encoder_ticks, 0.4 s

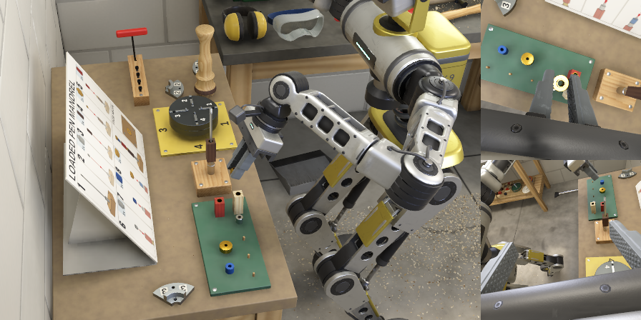R joints 103 44 -58 79 -40 93 -33, 419 -126 391, -14 83 -54, 99 9 -11, 110. L joints 98 57 -79 113 -103 89 55, 492 235 176, 49 0 -87, 0 -100 0, 17. Torso joints 346. Base. Camera 819 1247 1146, -24 -71 -66, -96 29 3
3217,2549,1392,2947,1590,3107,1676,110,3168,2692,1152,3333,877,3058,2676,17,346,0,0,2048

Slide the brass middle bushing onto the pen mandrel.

3216,2550,1392,2949,1590,3106,1675,110,3235,2528,1176,3255,923,3125,2724,0,347,0,0,2048
